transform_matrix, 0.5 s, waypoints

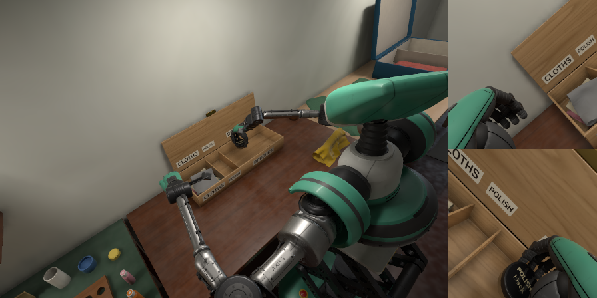R 624 -1 931, 1 0 -100, 99 17 1, 51, tips 15 16 124, 21 82 125, 4 82 125, -12 77 122, -28 78 109. L 512 413 1027, 29 -5 -95, -94 16 -30, 49, tips 15 -14 124, 21 -79 125, 4 -79 125, -13 -79 121, -28 -82 109. Base. Camera -99 560 1692, 64 -40 -65, -63 -76 -15
right matrix: -0.169 0.986 0.012 0.624 0.986 0.169 -0.001 -0.001 -0.003 0.011 -1.000 0.931; gripper: 0.051; thumb: 0.015 0.016 0.124; index: 0.021 0.082 0.125; middle: 0.004 0.082 0.125; ring: -0.012 0.077 0.122; little: -0.028 0.078 0.109
left matrix: -0.169 -0.941 0.294 0.512 -0.986 0.161 -0.051 0.413 0.001 -0.298 -0.954 1.027; gripper: 0.049; thumb: 0.015 -0.014 0.124; index: 0.021 -0.079 0.125; middle: 0.004 -0.079 0.125; ring: -0.013 -0.079 0.121; little: -0.028 -0.082 0.109
base: 0.000 0.000 0.000

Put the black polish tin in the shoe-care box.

right matrix: -0.252 0.968 0.009 0.628 0.968 0.252 0.004 0.123 0.002 0.010 -1.000 0.908; gripper: 0.036; thumb: 0.016 0.032 0.121; index: 0.020 0.070 0.124; middle: 0.004 0.077 0.124; little: -0.028 0.079 0.109
left matrix: -0.169 -0.941 0.294 0.512 -0.986 0.161 -0.052 0.413 0.001 -0.299 -0.954 1.028
